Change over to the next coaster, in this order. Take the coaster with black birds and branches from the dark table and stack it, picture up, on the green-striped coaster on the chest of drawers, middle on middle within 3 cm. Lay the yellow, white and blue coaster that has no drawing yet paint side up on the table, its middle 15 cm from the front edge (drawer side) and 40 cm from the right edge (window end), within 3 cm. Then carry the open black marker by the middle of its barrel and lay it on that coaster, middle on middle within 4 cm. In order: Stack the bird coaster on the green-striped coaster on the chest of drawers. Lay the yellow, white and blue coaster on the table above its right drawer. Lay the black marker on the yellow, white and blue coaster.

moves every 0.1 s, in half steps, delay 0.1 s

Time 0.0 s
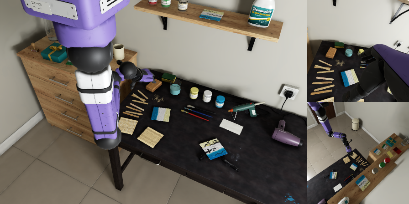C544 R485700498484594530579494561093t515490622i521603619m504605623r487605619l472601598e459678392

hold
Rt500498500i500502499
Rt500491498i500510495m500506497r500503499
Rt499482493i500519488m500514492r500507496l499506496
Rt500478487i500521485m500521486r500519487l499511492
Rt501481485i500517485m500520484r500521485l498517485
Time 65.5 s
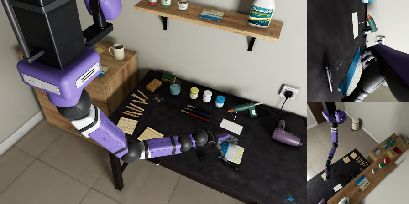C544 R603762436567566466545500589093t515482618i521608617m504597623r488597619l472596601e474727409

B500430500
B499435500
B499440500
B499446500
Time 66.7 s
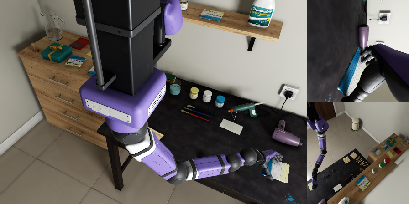C544 R649762413567566466545500589093t515483618i522608616m504598623r488597619l472596601e523727384

hold
hold
hold
R495518505
R491536509
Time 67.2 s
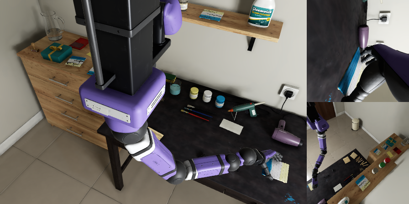C544 R649762413567566466545500589093t515483618i522608616m504598623r488597619l472596601e523727385

R486554512500500502500
R488558512502500502500
R491552509
R493542507
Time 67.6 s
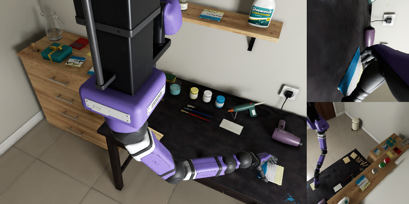C544 R646773415566567466545500589093t515483618i522608616m504598623r488597619l472596601e522728385

R497532505
R498528502
R500526500
R500526500
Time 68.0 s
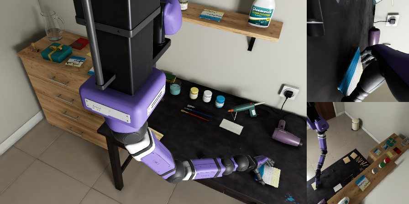C544 R646779416567567466545500589093t515483618i522608616m504598623r488597619l472596601e522727386

R500518498
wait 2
Rt499501501i500498501m501495500
Rt500501500i500499500m500498500
Rt500499500i500501500m500501500r500501500l500501500
Rt502498498i500503498m500503500r500503500l500502499
